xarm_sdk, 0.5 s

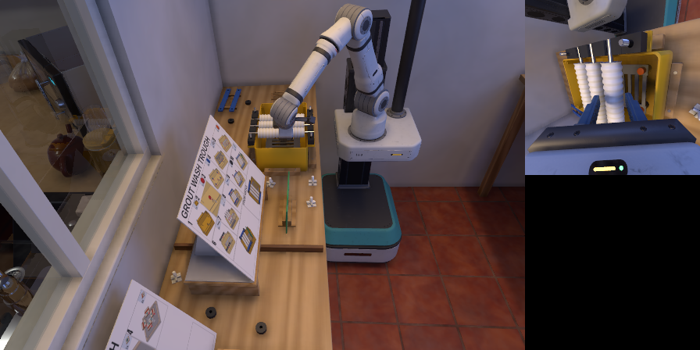R 280 -340 160, -63 1 -77, 77 1 -63, 46. Base. Camera 1406 -283 964, -73 -11 -67, -8 99 -8
arm.set_servo_cartesian([279.9, -339.8, 160.4, -140.6, -0.7, 90.0])
arm.set_gripper_position(354)
base.move(0.0, 0.0, 0.0)

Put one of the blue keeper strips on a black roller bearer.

arm.set_servo_cartesian([219.5, -379.6, 226.1, -146.3, 2.4, 76.0])
